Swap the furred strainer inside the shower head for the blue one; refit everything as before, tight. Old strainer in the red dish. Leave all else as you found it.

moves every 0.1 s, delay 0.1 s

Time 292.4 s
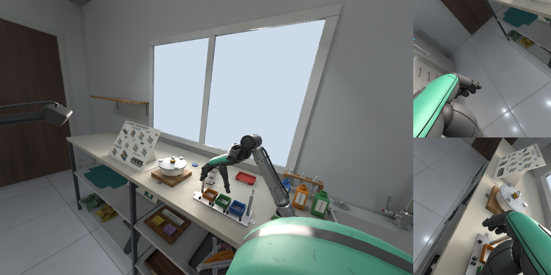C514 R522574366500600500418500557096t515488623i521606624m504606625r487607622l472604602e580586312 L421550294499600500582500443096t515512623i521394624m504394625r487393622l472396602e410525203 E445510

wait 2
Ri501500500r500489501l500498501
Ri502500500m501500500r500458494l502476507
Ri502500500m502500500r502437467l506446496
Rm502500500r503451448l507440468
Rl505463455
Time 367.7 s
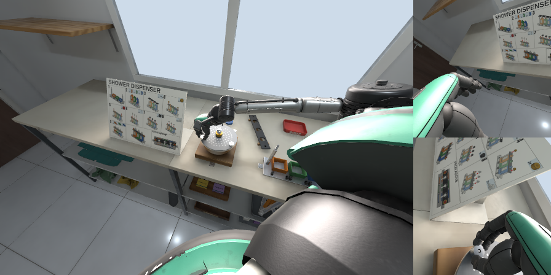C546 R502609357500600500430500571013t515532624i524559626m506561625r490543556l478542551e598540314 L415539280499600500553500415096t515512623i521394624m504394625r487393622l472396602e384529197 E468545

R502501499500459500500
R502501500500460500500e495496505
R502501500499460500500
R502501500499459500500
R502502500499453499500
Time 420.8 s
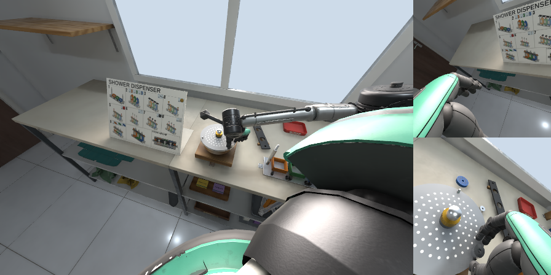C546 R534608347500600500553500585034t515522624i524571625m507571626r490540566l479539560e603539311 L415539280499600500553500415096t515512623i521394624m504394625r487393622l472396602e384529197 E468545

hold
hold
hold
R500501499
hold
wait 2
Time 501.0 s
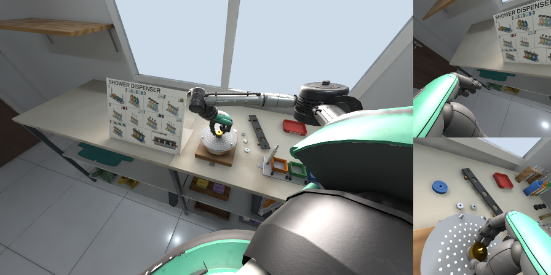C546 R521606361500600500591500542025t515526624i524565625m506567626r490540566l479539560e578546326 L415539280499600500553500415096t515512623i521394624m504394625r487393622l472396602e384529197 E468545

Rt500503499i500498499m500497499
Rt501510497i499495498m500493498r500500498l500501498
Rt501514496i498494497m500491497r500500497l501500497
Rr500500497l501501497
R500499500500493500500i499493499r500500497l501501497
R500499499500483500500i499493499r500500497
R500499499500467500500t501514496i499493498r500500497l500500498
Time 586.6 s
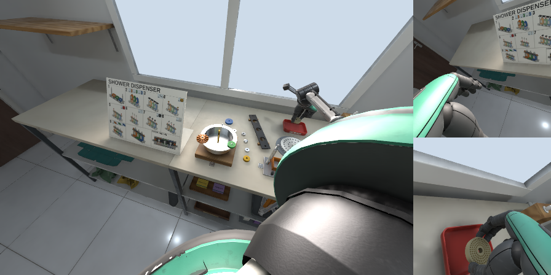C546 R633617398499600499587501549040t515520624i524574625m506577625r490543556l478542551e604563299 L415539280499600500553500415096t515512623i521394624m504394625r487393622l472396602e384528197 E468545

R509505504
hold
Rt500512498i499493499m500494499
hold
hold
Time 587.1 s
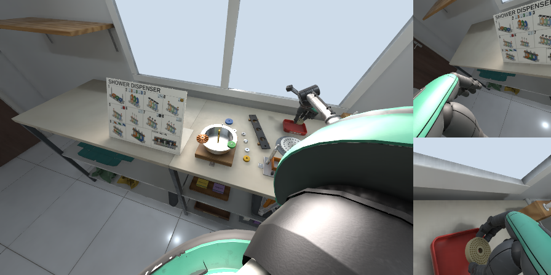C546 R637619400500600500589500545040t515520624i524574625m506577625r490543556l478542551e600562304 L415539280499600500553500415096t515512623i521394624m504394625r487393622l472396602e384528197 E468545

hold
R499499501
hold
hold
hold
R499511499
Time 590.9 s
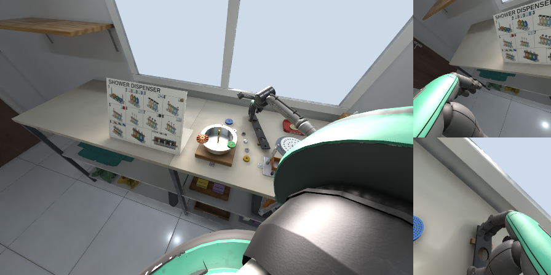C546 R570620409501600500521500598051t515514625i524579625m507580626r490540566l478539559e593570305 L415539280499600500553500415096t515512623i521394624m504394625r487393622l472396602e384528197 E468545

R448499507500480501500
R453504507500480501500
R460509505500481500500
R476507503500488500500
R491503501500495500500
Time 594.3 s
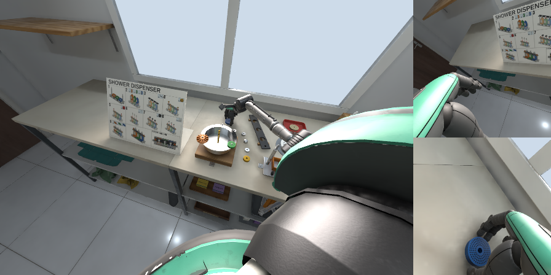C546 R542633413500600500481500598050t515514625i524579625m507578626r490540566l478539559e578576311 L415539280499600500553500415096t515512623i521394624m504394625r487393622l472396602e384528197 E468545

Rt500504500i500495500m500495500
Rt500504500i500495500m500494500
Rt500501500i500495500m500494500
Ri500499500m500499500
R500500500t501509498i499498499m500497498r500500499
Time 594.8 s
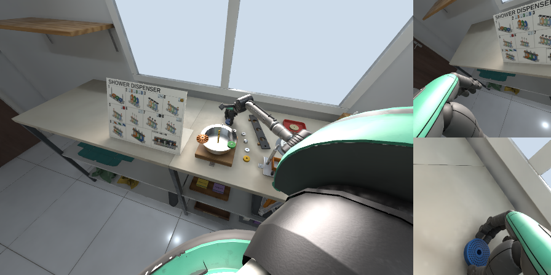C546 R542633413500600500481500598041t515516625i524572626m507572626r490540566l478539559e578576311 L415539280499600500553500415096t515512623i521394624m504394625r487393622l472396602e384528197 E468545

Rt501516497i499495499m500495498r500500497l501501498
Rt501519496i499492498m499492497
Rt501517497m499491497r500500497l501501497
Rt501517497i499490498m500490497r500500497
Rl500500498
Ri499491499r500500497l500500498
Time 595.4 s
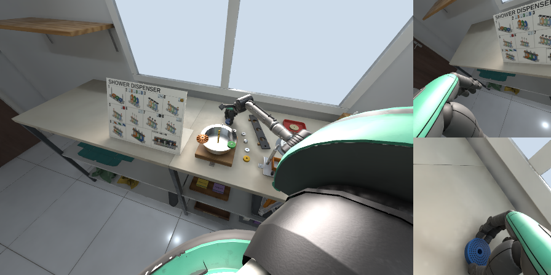C546 R542633413500600500481500598039t515519624i524572625m506572625r490540562l479540556e578576311 L415539280499600500553500415096t515512623i521394624m504394625r487393622l472396602e384528197 E468545

hold
Rt501518497r500501497l500501498
hold
Ri499492498r500501498l500501498
hold
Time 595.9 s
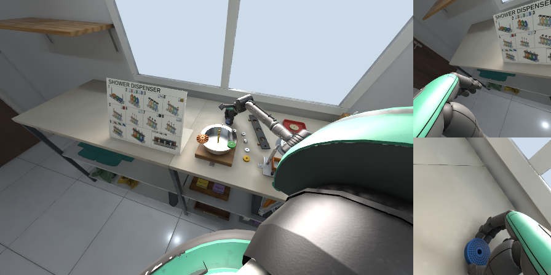C546 R542633413500600500481500598039t515518624i524572626m507572625r490541558l478541553e578576311 L415539280499600500553500415096t515512623i521394624m504394625r487393622l472396602e384528197 E468545

hold
R500494500r500501499l500501499
R500486499
R498469495500503501500e514492500
R496457489500505501500r500501499
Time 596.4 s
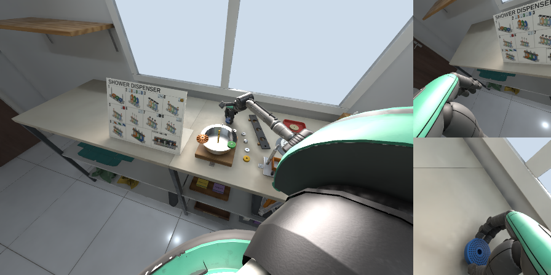C546 R542629413500600500481500598039t515518624i524572625m507572625r490542556l478542551e579575311 L415539280499600500553500415096t515512623i521394624m504394625r487393622l472396602e384528197 E468545

R491452479500506500500
R487456470500506500500
R485459464500507500500
R485461462499507500500
R484465460499507500500
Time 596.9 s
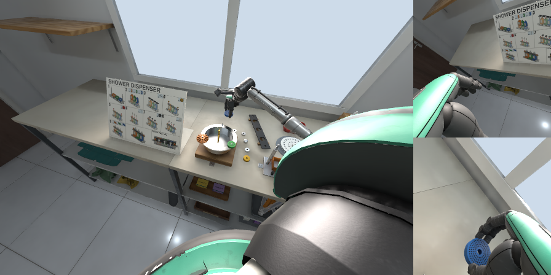C546 R537607400500600501492499600039t515518624i524572625m507572625r490542556l478542551e589571308 L415539280499600500553500415096t515512623i521394624m504394625r487393622l472396602e384528197 E468545

R482470457499507500500
R481478453499507500500
R480484450499506500500
R479490449499506500500
R479496450499507500500
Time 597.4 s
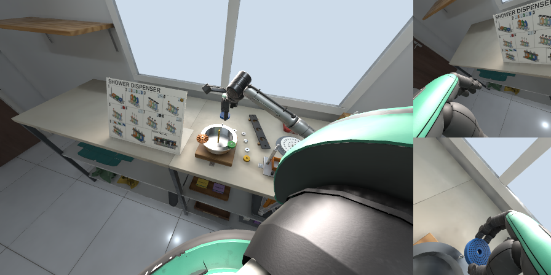C546 R528595377500600501504499600039t515518624i524572625m507572625r490542556l478542551e594570304 L415539280499600500553500415096t515512623i521394624m504394625r487393622l472396602e384528197 E468545

R482507457499507501500
R487515467499506501500
R493514481
R497506493
hold
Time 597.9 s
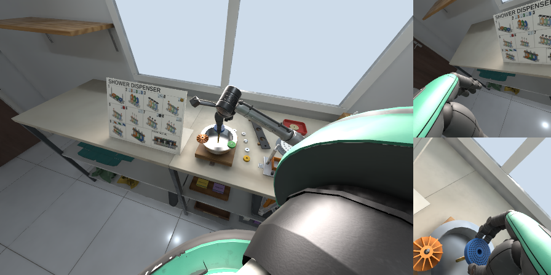C546 R521598361500600501513499599039t515518624i524572625m507572625r490542556l478542551e593575301 L415539280499600500553500415096t515512623i521394624m504394625r487393622l472396602e384528197 E468545

hold
hold
R501500501
R502501501500501499500
R502504501e502497501
R501505500500500500500
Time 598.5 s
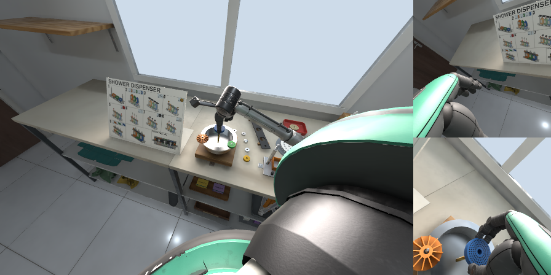C546 R522599361500600500514500599039t515518624i524572625m507572625r490542556l478542551e592575301 L415539280499600500553500415096t515512623i521394624m504394625r487393622l472396602e384528197 E468545

R501506500
R500506500
R500504500
hold
R500500500
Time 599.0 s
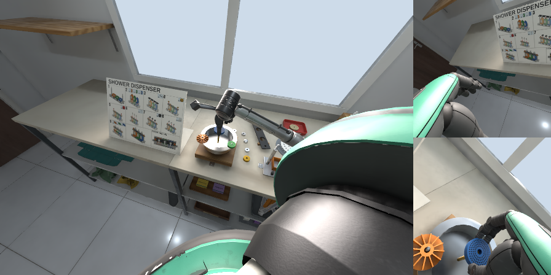C546 R522602361500600500513500599039t515518624i524572625m507572625r490542556l478542551e593575300 L415539280499600500553500415096t515512623i521394624m504394625r487393622l472396602e384528197 E468545

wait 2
R500511500
R500523500
R500530499
R500529499
R500529499
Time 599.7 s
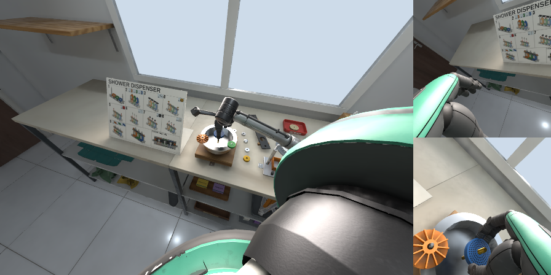C546 R522609361500600500513500599039t515518624i524572625m507572625r490542556l478542551e594577298 L415539280499600500553500415096t515512623i521394624m504394625r487393622l472396602e384528197 E468545

R500527499
R500521500
R500514500
hold
hold
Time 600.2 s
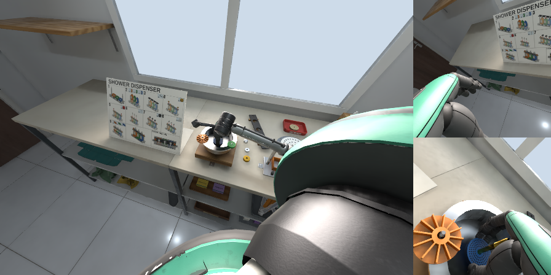C546 R522621361500600500513500599039t515518624i524572625m507572625r490542556l478542551e594579295 L415539280499600500553500415096t515512623i521394624m504394625r487393622l472396602e384528197 E468545

hold
R500500500t500514498i499494499m500494499
R500499500t500505500i500498500m500498500
Rt500499500i500501500m500501500
R500497500t500499500i500501500
R500489500t500498500i500502500m500502500
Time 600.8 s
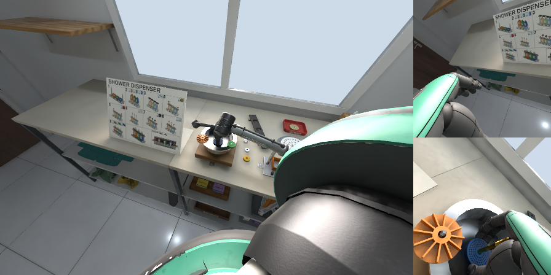C546 R522621361500600500513500599041t515517625i525573626m507573626r490542556l478542551e594580295 L415539280499600500553500415096t515512623i521394624m504394625r487393622l472396602e384528197 E468545

R500479500t500498500i500502500m500502500
R500473500t500495500i500506500m500506500r500499502l500499501
R500472500t500494500i499509500m500508500r500497503l500500503
R500473500r500499505l500499504e500492509
R500474500r500499504l501498505
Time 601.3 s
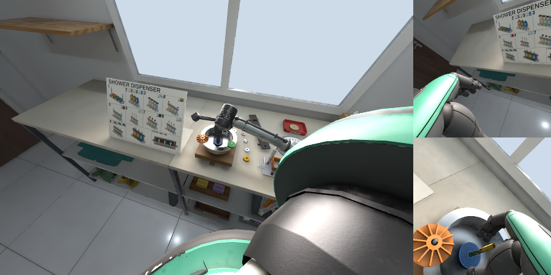C546 R522611361500600500513500599053t515512625i524579626m507580626r490541558l478542552e594578297 L415539280499600500553500415096t515512623i521394624m504394625r487393622l472396602e384528197 E468545

R500473500
R502473499r500500502l500500502
R509474490r500500502l500500502
R518479480r500500502
R525491471t500501500r500500502
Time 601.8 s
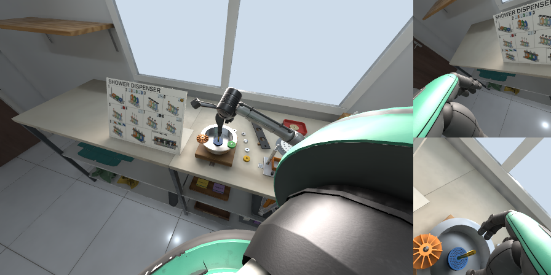C546 R523598360500600500513500599059t515510625i524583626m507583626r490540563l478540558e595574300 L415539280499600500553500415096t515512623i521394624m504394625r487393622l472396602e384528197 E468545

R527503469r500500502
R522519474r500500502l501499501
R515530483
R507534492
R502529497
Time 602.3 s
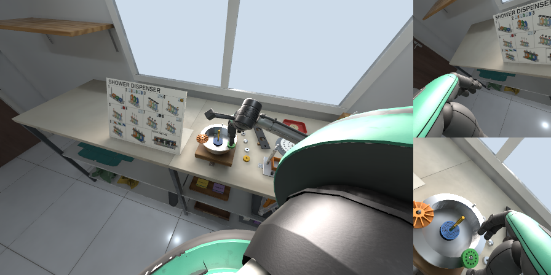C546 R534602348500600500513500599058t515510625i524583626m507583626r490540566l479539559e607571287 L415539280499600500553500415096t515512623i521394624m504394625r487393622l472396602e384528197 E468545

R500518500
hold
hold
hold
R501500500t500504500i500495500m500495500
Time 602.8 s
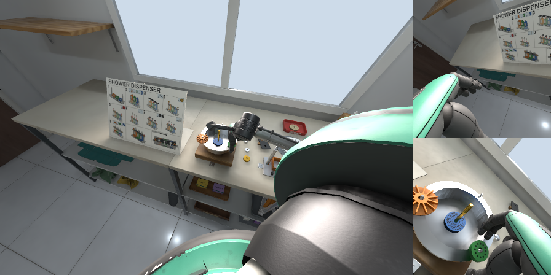C546 R535610347500600500513500599058t515510625i524583626m507583626r490540566l479539560e607572283 L415539280499600500553500415096t515512623i521394624m504394625r487393622l472396602e384528197 E468545

R501500501
Rt500504500i500495500m500495500
Rt500504500i500495500m500495500
Rt500504500i500495500m500494500
Rt500504500i500495500m500495500
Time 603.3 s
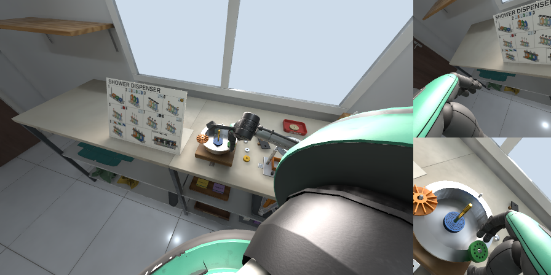C546 R535610347500600500513500599046t515516625i524576626m507576626r490540566l479539560e607572283 L415539280499600500553500415096t515512623i521394624m504394625r487393622l472396602e384528197 E468545

Rt500505500i500494500m500495500
Rt500505500i500494500m500495500
Rt500505500i500494500m500495500
Rt500505500i500494500m500494500
Rt500501500i500494500m500494500
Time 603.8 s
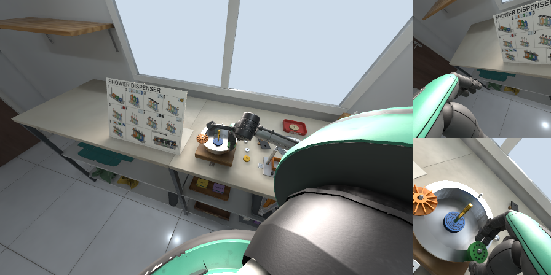C546 R535610347500600500513500599031t515522625i524567626m507568626r490540566l479539560e608572283 L415539280499600500553500415096t515512623i521394624m504394625r487393622l472396602e384528197 E468545

Rt500505499i500498499m500498499
Rt501513497i499496498m499496498r500501498l500501498
Rt502520495i499493497m499494497r500500497l500500497
Ri499492498m499492497l501500497
R500492500i499490498m500491497r500500497l501500498
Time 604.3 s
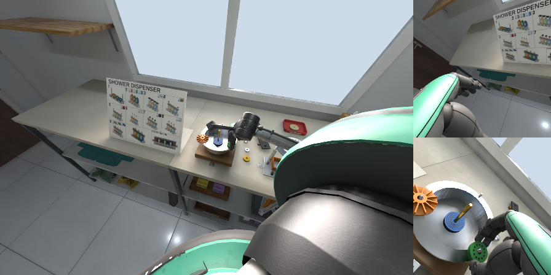C546 R535610347500600500513500599028t515524624i524567625m506567625r490540563l479539557e608572283 L415539280499600500553500415096t515512623i521394624m504394625r487393622l472396602e384528197 E468545

R500480500r500500497l501501498
R497468504m500492497l500500498e497493515
R491461510i498490497r500500497l500500498e491492527
R483466519
R474481528r500501497l500501498
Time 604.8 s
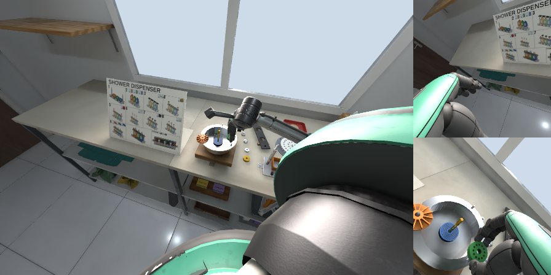C546 R532597350500600501513499599028t515524624i524566626m506566625r491540559l479540554e606570289 L415539280499600500553500415096t515512623i521394624m504394625r487393622l472396602e384528197 E468545

R472498530
R476511525
R485515515t501518495r499501499l500501499
R493509506
R499502501
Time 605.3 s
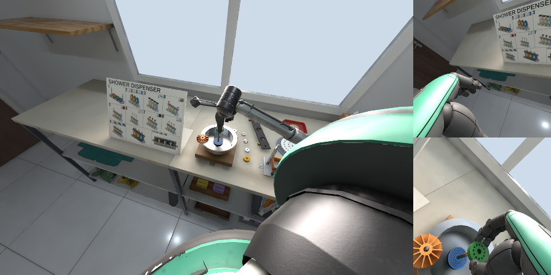C546 R522599361500600500513500599028t515524624i524566626m506566625r490541557l479541552e594573302 L415539280499600500553500415096t515512623i521394624m504394625r487393622l472396602e384528197 E468545

Rr500501499l500501499
hold
hold
R500501501
R501502502
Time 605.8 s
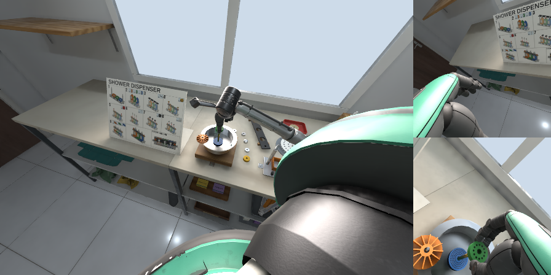C546 R522599361500600500513500599027t515524624i524566626m506566625r490542556l478542551e594574302 L415539280499600500553500415096t515512623i521394624m504394625r487393622l472396602e384528197 E468545

R501504502
R501506501
R500507500
R500507500
hold
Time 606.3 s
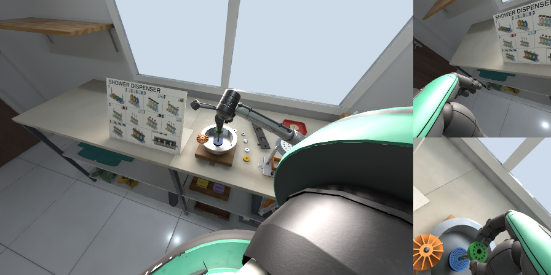C546 R522601361500600500513500599027t515524624i524566626m506566625r490542556l478542551e594574301 L415539280499600500553500415096t515512623i521394624m504394625r487393622l472396602e384528197 E468545

hold
hold
R500509500
R500519499
R500526499
R500525500
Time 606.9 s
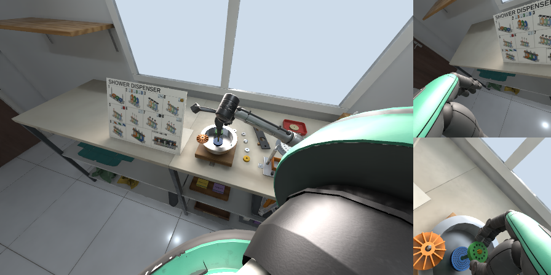C546 R522606361500600500513500599028t515524624i524566626m506566625r490542556l478542551e594575300 L415539280499600500553500415096t515512623i521394624m504394625r487393622l472396602e384528197 E468545

R500525500
R500523499
R500518499
R500513499e501500499
hold
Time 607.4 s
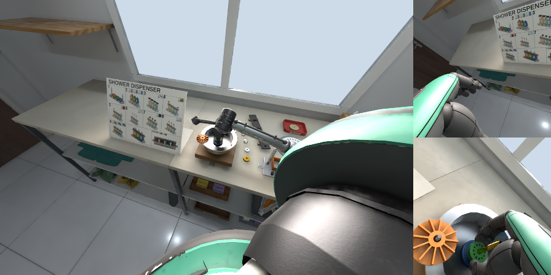C546 R522618361500600500513500599027t515524624i524566626m506566625r490542556l478542551e594578297 L415539280499600500553500415096t515512623i521394624m504394625r487393622l472396602e384528197 E468545

hold
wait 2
R500501500t501509498i499495499m500496499
R500500500t500501500i500500501m500499500
Rt500499500i500501500m500501500
R500498500t500499500i500502500m500502500
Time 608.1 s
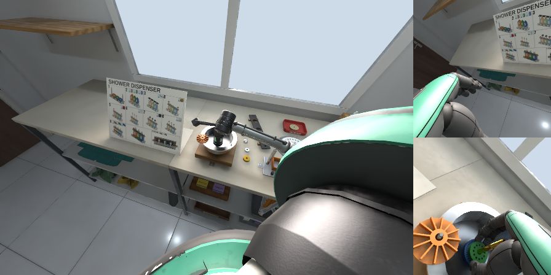C546 R522618362500600501513499599029t514523624i523566626m506567625r490542556l478542551e595577297 L415539280499600500553500415096t515512623i521394624m504394625r487393622l472396602e384528197 E468545

R500488500t500498500i500502500m500502500
R500476500t500498500i500503500m500503500
R500468500t500493500i500510500m500509500r500500503l501498502
R500468500t501488500i500514500m500514500r500499504l500499503
R500468500t501487500i500515500m500515500r500497504l501498505
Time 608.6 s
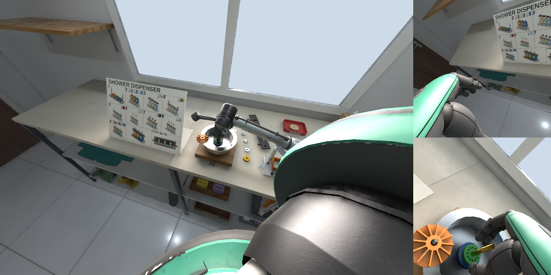C546 R522611361500600500513500599038t514519624i524572626m506572625r490542557l478542551e595576298 L415539280499600500553500415096t515512623i521394624m504394625r487393622l472396602e384528197 E468545

R498469500t501492500r500499505l500499504
R487472497r500500504
R474478494t500499500r500501503l500500502
R463489491501500500500r500500502l500500502
R460502490r500500502
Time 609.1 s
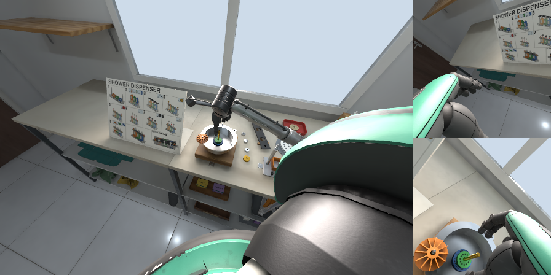C546 R517597360500600500513500599065t515507624i524586626m506587625r490541564l478540557e589576304 L415539280499600500553500415096t515512623i521394624m504394625r487393622l472396602e384528197 E468545

R469519492501500500500e477511504
R482531495501500500500r500500501l501500501
R493534497
R499529498501500500500l500499501
R501517499
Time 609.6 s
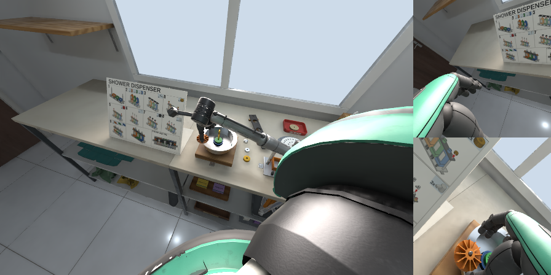C546 R504606357500600502513498599066t515506624i524587626m506587625r490541566l479540559e579581305 L415539280499600500553500415096t515512623i521394624m504394625r487393622l472396602e384528197 E468545

R500507500
hold
Rl501500500
hold
R500499500500497500500
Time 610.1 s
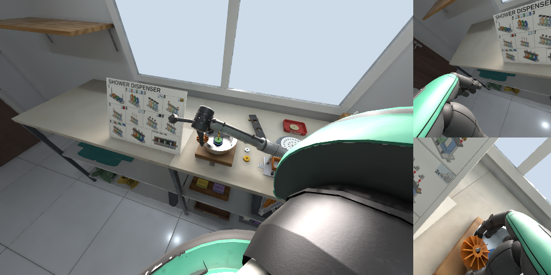C546 R504610357500600503514497599066t515506624i524587626m506587625r490541566l479539560e580582304 L415539280499600500553500415096t515512623i521394624m504394625r487393622l472396602e384528197 E468545

R500498499500493500500
R500498499500493500500
R500499499500496500500
hold
hold
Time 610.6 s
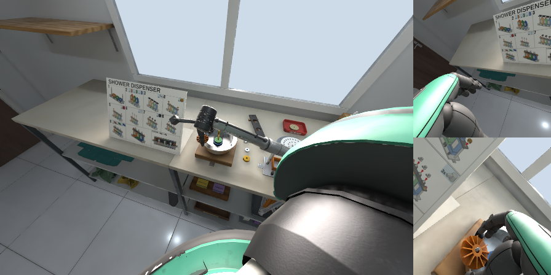C546 R504610357500600503506497600066t515506624i524587626m506587625r490541566l479539560e582581304 L415539280499600500553500415096t515512623i521394624m504394625r487393622l472396602e384528197 E468545

Rt500505500i500497500m500495500
hold
Ri500497500m500495500
Rt500504500i500496500m500495500
Rt500504500m500495500
Rt500504500i500496500m500495500
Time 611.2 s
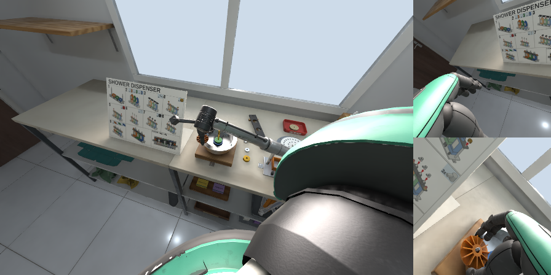C546 R504610357500600503506497600054t515512624i524582626m506580626r490541566l479539560e582581304 L415539280499600500553500415096t515512623i521394624m504394625r487393622l472396602e384528197 E468545

Rt500504500i500495500m500495500
Rt500504500i500494500m500495500
Rt500504500i500494500m500495500
Rt500500499i500498500m500499500
Rt500506499i500497499m500497499l500500499
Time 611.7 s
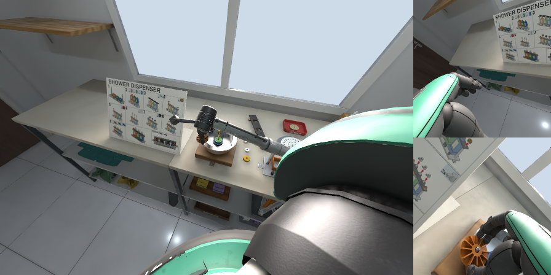C546 R504610357500600503506497600044t515516625i524576626m506574626r490541566l479539560e582581304 L415539280499600500553500415096t515512623i521394624m504394625r487393622l472396602e384528197 E468545

Rt501512498i500495498m500495498r500500497l500500497
Rt501515498i499493499m500493498
Rr500500497l501500497
Rt501513498i500493499m500492498r500500497l501501497
Rt500511498
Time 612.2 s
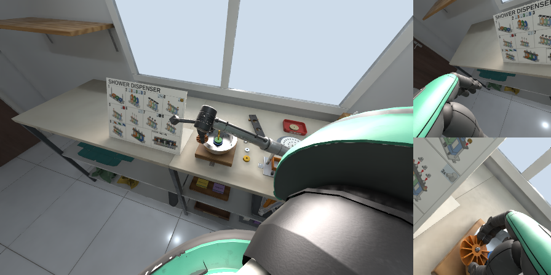C546 R504610357500600503506497600039t515520624i523573625m506574626r490540562l479539556e582581304 L415539280499600500553500415096t515512623i521394624m504394625r487393622l472396602e384528197 E468545

Rt500509499i500495499m500493498r500500497l500500498
Rr500500497l500500498
Rl500500498
R500498500r500501498l500501498
R500487500
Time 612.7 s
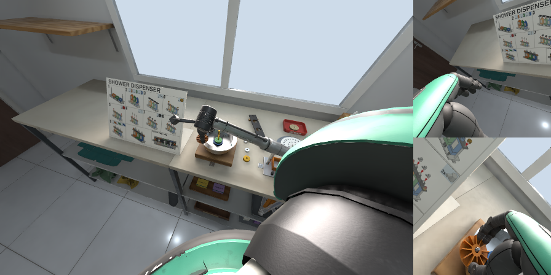C546 R504610357500600503506497600038t515520624i523572625m507573626r491540558l479540553e582581304 L415539280499600500553500415096t515512623i521394624m504394625r487393622l472396602e384528197 E468545

R502475500
R512470503500501500500r499501499l500501499
R524472506500503500500
R535478509500504500500
R540484509500504500500r500501499e532479494
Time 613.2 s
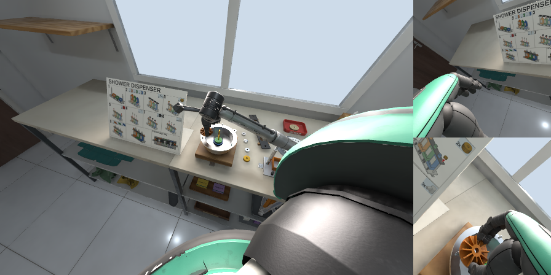C546 R510598358500600503508497600038t515519624i523572625m507573625r490542557l478541551e584578306 L415539280499600500553500415096t515512623i521394624m504394625r487393622l472396602e385528197 E468545

R535496508500503500500
R525505505500503500500
R513507502
hold
R500500501
